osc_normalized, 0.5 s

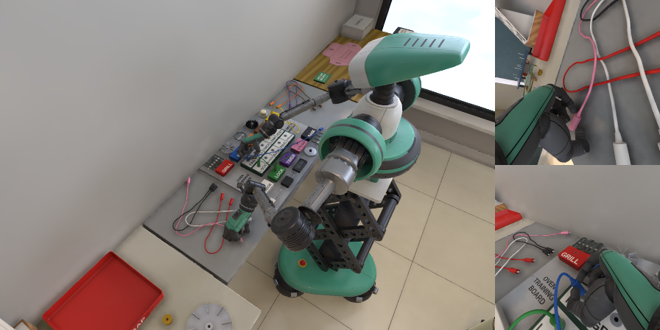R 458 135 867, -28 66 -70, 91 41 2, 3, tips 19 33 107, 18 57 107, 7 45 62, -10 43 55, -22 42 51. L 274 459 821, -35 17 -92, -44 -90 0, 14, tips 17 -26 107, 17 -67 107, 6 -44 74, -10 -40 66, -22 -39 59. Base. Camera -97 951 1942, 37 -55 -75, -83 -56 0

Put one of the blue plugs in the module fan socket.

[0.013, -0.035, -0.002, 0.000, 0.000, 0.000, 1.00, 0.002, 0.026, -0.014, 0.009, -0.024, -0.018, 0.000, 0.000, 0.000, 0.000, 0.000, 0.000, 0.000, 0.000, 0.000, 0.000, 0.000, 0.000, 0.000, 0.000, 0.000, 0.71, 0.000, 0.000, 0.000, 0.000, 0.000, 0.000, 0.000, 0.000, 0.000, 0.000, 0.000, 0.000, 0.000, 0.000, 0.000, 0.000, 0.000, 0.000]
